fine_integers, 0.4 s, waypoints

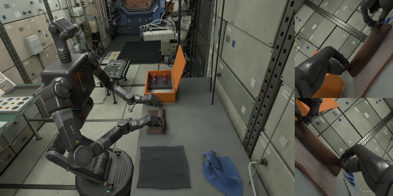R 515 -109 65, 85 -2 -52, 50 30 81, 0, tips 17 42 122, 24 58 125, 6 56 125, -10 43 56, -22 42 51. L 513 95 65, 86 -2 -52, -47 39 -79, 0, tips 15 -37 125, 25 -49 125, 8 -49 126, -10 -43 56, -22 -42 51. Base. Camera 531 -920 797, -8 83 -55, 100 5 -7
51525,-10854,6520,13177,17671,7142,8,1672,4189,12228,2397,5761,12502,601,5635,12492,-1044,4263,5593,-2192,4164,5103,51281,9492,6537,-12094,18373,-7042,0,1514,-3684,12487,2538,-4886,12526,757,-4856,12582,-1021,-4331,5589,-2193,-4191,5091,0,0,0

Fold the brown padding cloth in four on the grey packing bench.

50933,-10848,4228,12956,17430,7354,0,1717,5651,11627,2195,4779,12120,530,4792,12089,-1066,4295,5573,-2131,4091,5128,50771,9502,4294,-11892,18082,-7201,0,1729,-6087,11510,2022,-3732,12005,463,-3686,11902,-1021,-4373,5526,-2146,-4165,5141,-12,10,-4
